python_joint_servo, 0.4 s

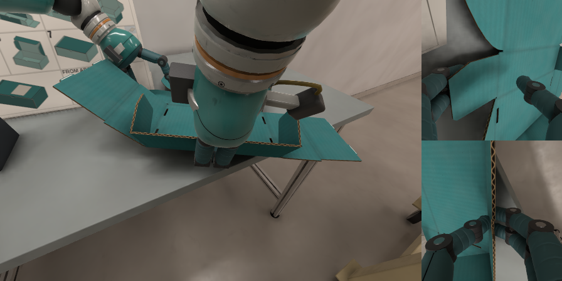R joints 75 34 -78 125 -133 88 106, 362 3 73, 38 14 -91, -92 4 -38, 0, tips 0 -8 145, 12 6 146, -12 5 146. L joints 69 38 -58 50 -72 70 -78, 589 131 45, 0 -59 -81, -3 -81 59, 60, tips 0 39 146, 12 -38 146, -12 -38 147. Torso joints 485. Base. Head 0 44. Camera 190 0 246, 72 0 -70, 0 -100 0
right.servo_j([1.308, 0.595, -1.361, 2.175, -2.322, 1.528, 1.851])
right.gripper.move(0.000)
right.move_thumb(0.000, -0.008, 0.145)
right.move_index(0.012, 0.006, 0.146)
right.move_middle(-0.012, 0.005, 0.146)
left.servo_j([1.200, 0.666, -1.004, 0.872, -1.260, 1.218, -1.365])
left.gripper.move(0.060)
left.move_thumb(0.000, 0.039, 0.146)
left.move_index(0.012, -0.038, 0.146)
left.move_middle(-0.012, -0.038, 0.147)
torso.move(0.485)
base.move(0.000, 0.000, 0.000)
head.move(0.002, 0.770)

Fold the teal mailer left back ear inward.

right.servo_j([1.269, 0.583, -1.397, 2.152, -2.382, 1.502, 1.850])
right.move_thumb(0.000, 0.016, 0.131)
right.move_index(0.012, -0.015, 0.135)
right.move_middle(-0.012, -0.017, 0.133)
left.servo_j([1.211, 0.650, -1.005, 0.836, -1.251, 1.243, -1.384])
left.gripper.move(0.059)
head.move(0.000, 0.768)
